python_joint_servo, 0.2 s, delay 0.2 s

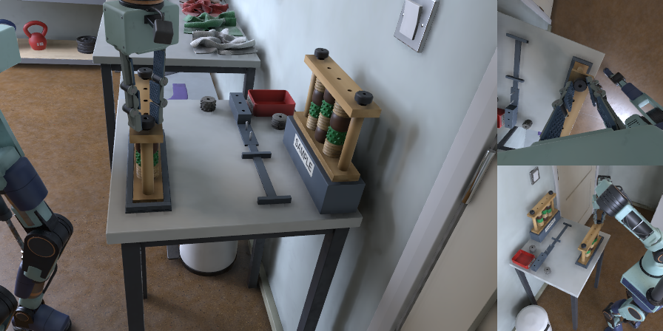R joints -49 46 -72 112 51 63 166, 472 -34 192, 0 0 -100, -54 -84 0, 31. Torso joints 416. Camera 726 -631 541, -9 82 -57, 98 19 11
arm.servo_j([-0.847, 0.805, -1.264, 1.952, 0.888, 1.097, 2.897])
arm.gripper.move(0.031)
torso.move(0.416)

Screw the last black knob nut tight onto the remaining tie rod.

arm.servo_j([-0.847, 0.805, -1.263, 1.954, 0.889, 1.094, 2.896])
arm.gripper.move(0.046)
